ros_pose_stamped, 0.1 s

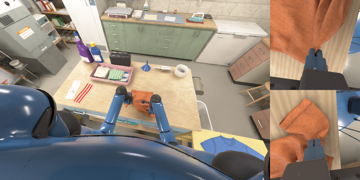R 384 -65 40, -12 3 -99, -99 0 12, 2. L 418 122 104, 12 -24 -96, -99 0 -12, 4. Base. Camera 98 15 852, 52 11 -85, 21 -98 0
right_pose: {position: {x: 0.3836, y: -0.0650, z: 0.0403}, orientation: {x: 0.705, y: -0.706, z: -0.052, w: 0.031}}
right_gripper: {position: 0.0025}
left_pose: {position: {x: 0.4180, y: 0.1217, z: 0.1036}, orientation: {x: 0.695, y: -0.707, z: 0.127, w: 0.040}}
left_gripper: {position: 0.0038}
base: {forward: 0.0000, left: 0.0000, turn_left: 0.000}

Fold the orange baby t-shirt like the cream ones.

right_pose: {position: {x: 0.3828, y: -0.0652, z: 0.0390}, orientation: {x: 0.705, y: -0.706, z: -0.053, w: 0.031}}
right_gripper: {position: 0.0036}
left_pose: {position: {x: 0.4174, y: 0.1225, z: 0.1022}, orientation: {x: 0.695, y: -0.706, z: 0.127, w: 0.040}}
left_gripper: {position: 0.0000}
base: {forward: 0.0000, left: -0.0001, turn_left: 0.000}
